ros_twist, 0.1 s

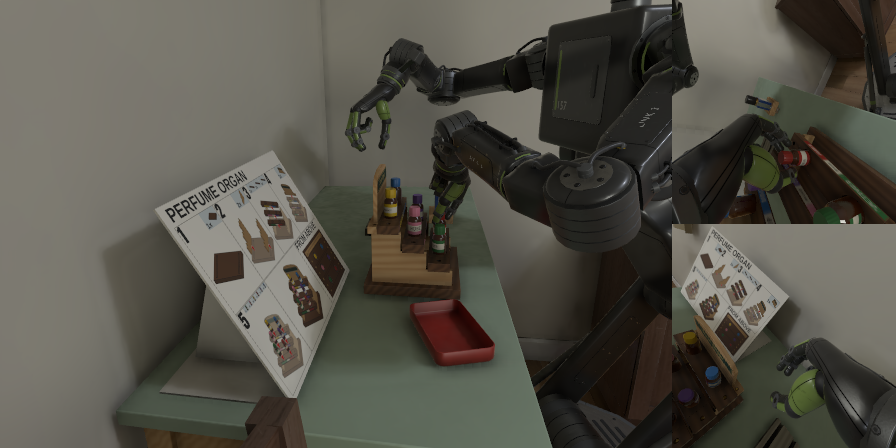R 465 -178 1032, -3 20 -98, 99 17 0, 32, tips 15 23 124, 24 70 126, 6 70 126, -10 40 66, -21 39 60. L 338 -42 897, 31 -23 -92, 58 81 -1, 30, tips 14 -24 124, 24 -70 126, 6 -69 125, -10 -42 59, -22 -41 53. Base. Camera 594 846 1185, -4 -95 -31, -100 5 -4

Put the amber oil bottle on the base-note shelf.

right_twist: {linear: {x: 0.000, y: 0.000, z: 0.000}, angular: {x: 0.00, y: 0.00, z: 0.00}}
right_gripper: {position: 0.032}
right_thumb: {thumb_x: 0.000, thumb_y: 0.000, thumb_z: 0.000}
right_index: {index_x: 0.000, index_y: 0.000, index_z: 0.000}
right_middle: {middle_x: 0.000, middle_y: 0.000, middle_z: 0.000}
right_ring: {ring_x: 0.000, ring_y: 0.000, ring_z: 0.000}
right_little: {little_x: 0.000, little_y: 0.000, little_z: 0.000}
left_twist: {linear: {x: 0.000, y: 0.000, z: 0.000}, angular: {x: 0.00, y: 0.00, z: 0.00}}
left_gripper: {position: 0.032}
left_thumb: {thumb_x: 0.000, thumb_y: 0.000, thumb_z: 0.000}
left_index: {index_x: 0.000, index_y: 0.000, index_z: 0.000}
left_middle: {middle_x: 0.000, middle_y: 0.000, middle_z: 0.000}
left_ring: {ring_x: 0.001, ring_y: 0.026, ring_z: 0.025}
left_little: {little_x: 0.012, little_y: 0.018, little_z: 0.030}
cmd_vel: {linear: {x: 0.000, y: 0.000}, angular: {z: 0.00}}
